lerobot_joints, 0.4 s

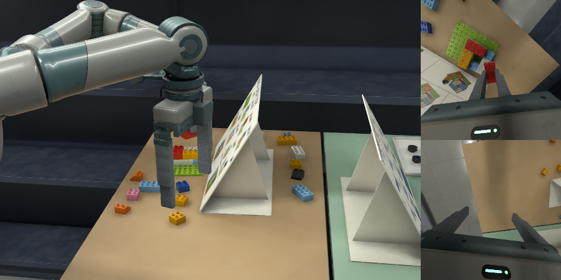R joints 110 5 -97 56 -70 97 -129, 713 -5 1131, 0 0 -100, 0 100 0, 128. L joints 55 105 -69 104 95 -76 63, 341 695 912, 0 0 -100, -88 47 0, 25. Torso joints 681. Base. Camera 1147 -775 1604, -41 82 -40, 90 44 -2
{"right_j1.pos": 110.3, "right_j2.pos": 5.2, "right_j3.pos": -97.4, "right_j4.pos": 56.0, "right_j5.pos": -70.2, "right_j6.pos": 96.7, "right_j7.pos": -129.3, "right_grip.pos": 100, "left_j1.pos": 55.2, "left_j2.pos": 104.9, "left_j3.pos": -68.5, "left_j4.pos": 104.2, "left_j5.pos": 95.2, "left_j6.pos": -76.0, "left_j7.pos": 62.6, "left_grip.pos": 19, "t1.pos": 681.2, "forward.pos": 0.0, "left.pos": 0.0, "turn_left.pos": 0.0}

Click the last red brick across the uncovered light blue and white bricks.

{"right_j1.pos": 110.3, "right_j2.pos": 5.2, "right_j3.pos": -97.4, "right_j4.pos": 56.0, "right_j5.pos": -70.2, "right_j6.pos": 96.7, "right_j7.pos": -129.3, "right_grip.pos": 100, "left_j1.pos": 54.5, "left_j2.pos": 102.8, "left_j3.pos": -65.7, "left_j4.pos": 104.6, "left_j5.pos": 94.5, "left_j6.pos": -77.9, "left_j7.pos": 85.8, "left_grip.pos": 0, "t1.pos": 681.2, "forward.pos": 0.0, "left.pos": -0.1, "turn_left.pos": 0.0}
